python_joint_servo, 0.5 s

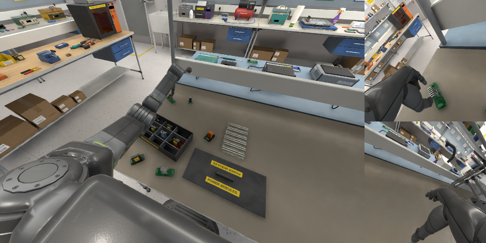R joints 136 84 -106 120 -105 95 -121, 382 -424 1173, 0 0 -100, 88 -48 0, 96, tips 15 -12 123, 21 106 124, 4 106 125, -13 107 122, -28 104 102. L joints 59 16 -21 48 -7 -84 60, 663 380 921, 1 2 -100, -52 -85 -2, 22, tips 15 -21 124, 15 -73 126, 7 -43 74, -10 -40 66, -22 -39 60. Torso joints 334. Base. Head 23 49. Camera 71 30 1422, 59 26 -76, 40 -92 -1
right.servo_j([2.379, 1.468, -1.856, 2.099, -1.827, 1.666, -2.108])
right.gripper.move(0.096)
right.move_thumb(0.015, -0.012, 0.123)
right.move_index(0.021, 0.106, 0.124)
right.move_middle(0.004, 0.106, 0.125)
right.move_ring(-0.013, 0.107, 0.122)
right.move_little(-0.028, 0.104, 0.102)
left.servo_j([1.037, 0.285, -0.367, 0.842, -0.114, -1.468, 1.052])
left.gripper.move(0.022)
left.move_thumb(0.015, -0.021, 0.124)
left.move_index(0.015, -0.073, 0.126)
left.move_middle(0.007, -0.043, 0.074)
left.move_ring(-0.010, -0.040, 0.066)
left.move_little(-0.022, -0.039, 0.060)
torso.move(0.334)
base.move(0.000, 0.000, 0.000)
head.move(0.410, 0.855)

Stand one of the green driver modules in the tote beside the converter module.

left.servo_j([1.013, 0.280, -0.363, 0.814, -0.117, -1.420, 1.072])
left.gripper.move(0.015)
left.move_thumb(0.015, -0.026, 0.124)
left.move_index(0.015, -0.067, 0.126)
left.move_middle(0.006, -0.043, 0.074)
left.move_little(-0.021, -0.039, 0.060)
